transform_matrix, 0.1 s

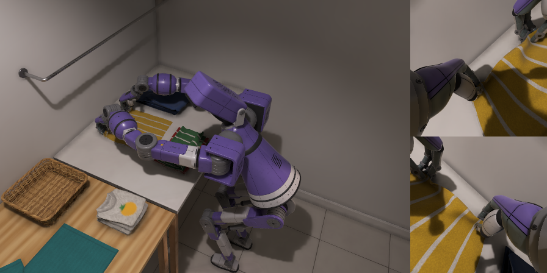R 761 -89 835, -3 1 -100, 98 21 -3, 0, tips 16 47 120, 19 61 125, 4 57 124, -13 54 122. L 759 101 835, -3 -1 -100, -98 21 3, 0, tips 16 -47 120, 18 -60 125, 4 -57 125, -13 -54 122. Base. Camera -191 1063 2032, 27 -67 -69, -90 -42 5
right matrix: -0.212 0.977 -0.028 0.761 0.977 0.212 0.005 -0.089 0.011 -0.027 -1.000 0.835; gripper: 0.000; thumb: 0.016 0.047 0.120; index: 0.019 0.061 0.125; middle: 0.004 0.057 0.124; ring: -0.013 0.054 0.122
left matrix: -0.208 -0.978 -0.029 0.759 -0.978 0.209 -0.010 0.101 0.016 0.026 -1.000 0.835; gripper: 0.000; thumb: 0.016 -0.047 0.120; index: 0.018 -0.060 0.125; middle: 0.004 -0.057 0.125; ring: -0.013 -0.054 0.122
base: 0.000 0.000 0.000

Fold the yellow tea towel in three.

right matrix: -0.212 0.977 -0.036 0.761 0.977 0.212 0.002 -0.090 0.009 -0.034 -0.999 0.829; thumb: 0.019 0.068 0.109; index: 0.020 0.039 0.116; middle: 0.005 0.049 0.120
left matrix: -0.206 -0.978 -0.035 0.759 -0.978 0.207 -0.004 0.103 0.012 0.034 -0.999 0.830; thumb: 0.019 -0.068 0.108; index: 0.020 -0.039 0.116; middle: 0.005 -0.047 0.120
